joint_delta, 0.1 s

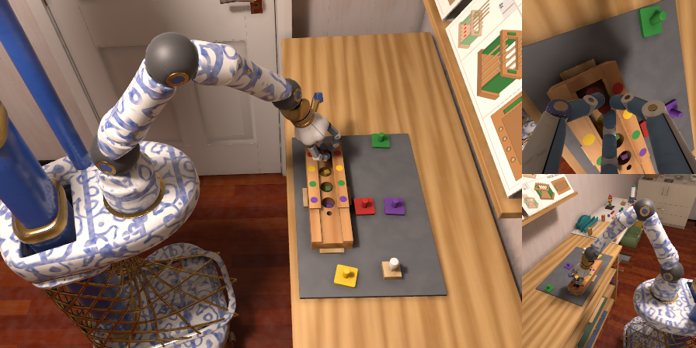R joints 31 30 34 115 -55 21 112, 580 -43 79, 43 -6 -90, 31 -92 22, 11, tips 0 -15 147, 9 5 144, -13 9 146. Torso joints 535. Base. Camera 203 -817 1093, 14 59 -79, 95 -31 -6

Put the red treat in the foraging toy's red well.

R482511483504474488524489t500504498i500500500m504494498 T499 B500500500
